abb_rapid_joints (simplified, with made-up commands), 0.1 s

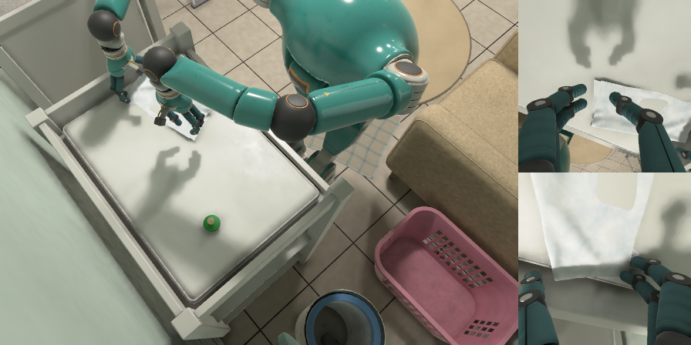R joints 125 85 -100 97 106 -80 14, 528 -336 921, 1 0 -100, 93 36 1, 116, tips 0 -94 135, 12 47 147, -12 30 147. L joints 135 23 -85 66 -68 90 8, 503 -103 977, -1 1 -100, 45 -90 -2, 32, tips 0 16 148, 12 -34 147, -12 -33 146. Torso joints 392. Camera 686 422 1837, -26 -30 -92, -76 65 0
T_ROB_R: MoveAbsJ [125.2,84.5,-99.6,96.6,106.4,-80.3,14.3], v10, fine, tool0;
T_ROB_R: g_MoveTo 115.6;
T_ROB_R: Set_thumb [0.0,-94.5,134.5];
T_ROB_R: Set_index [11.5,46.5,146.7];
T_ROB_R: Set_middle [-11.5,29.8,146.9];
T_ROB_L: MoveAbsJ [134.7,22.8,-85.2,66.1,-68.5,90.2,7.6], v10, fine, tool0;
T_ROB_L: g_MoveTo 31.9;
T_ROB_L: Set_thumb [0.0,15.6,148.4];
T_ROB_L: Set_index [11.5,-33.6,147.2];
T_ROB_L: Set_middle [-11.5,-33.3,146.5];
Set_torso [392.5];

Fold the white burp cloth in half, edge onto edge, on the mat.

T_ROB_R: MoveAbsJ [124.9,84.2,-99.8,96.1,106.6,-80.4,14.0], v30, fine, tool0;
T_ROB_R: g_MoveTo 119.6;
T_ROB_R: Set_thumb [0.0,-94.7,135.4];
T_ROB_R: Set_index [11.5,46.3,146.8];
T_ROB_R: Set_middle [-11.5,39.8,147.9];
T_ROB_L: MoveAbsJ [134.7,22.7,-85.2,65.8,-68.5,90.3,7.5], v20, fine, tool0;
T_ROB_L: g_MoveTo 31.8;
T_ROB_L: Set_thumb [0.0,15.2,148.2];
T_ROB_L: Set_index [11.5,-33.6,147.3];
T_ROB_L: Set_middle [-11.5,-33.1,146.6];
